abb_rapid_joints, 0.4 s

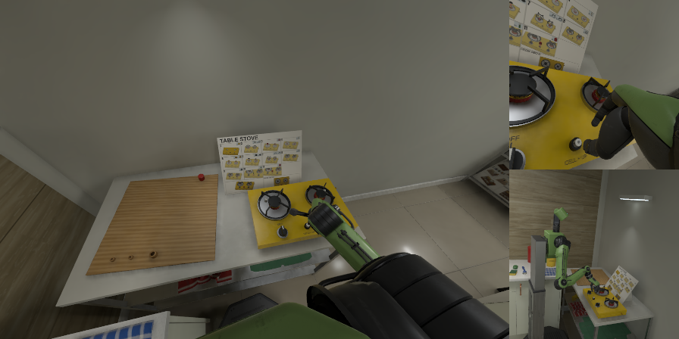R joints -21 36 134 -92 66, 344 -329 995, 0 0 -100, 69 -72 0, 13, tips 15 27 124, 15 68 125, 6 43 74, -10 40 66. Torso joints 860. Base. Head -18 48. Camera 125 -25 1614, 64 -21 -74, -31 -95 0
MoveAbsJ [-20.6,35.7,134.2,-92.0,65.5], vmax, fine, tool0;
g_MoveTo 13.4;
Set_thumb [14.6,26.9,124.1];
Set_index [14.7,67.5,125.1];
Set_middle [6.2,43.1,74.1];
Set_ring [-9.9,40.4,65.8];
Set_torso [860.5];
Set_base [0.0,0.0,0.0];
Set_head [-18.1,48.0];

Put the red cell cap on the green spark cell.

MoveAbsJ [-20.2,35.4,134.0,-92.0,65.2], vmax, fine, tool0;
Set_thumb [14.6,27.0,124.1];
Set_index [14.5,67.0,124.9];
Set_middle [6.6,43.3,73.8];
Set_ring [-9.5,40.8,65.7];
Set_base [0.0,0.0,3.7];
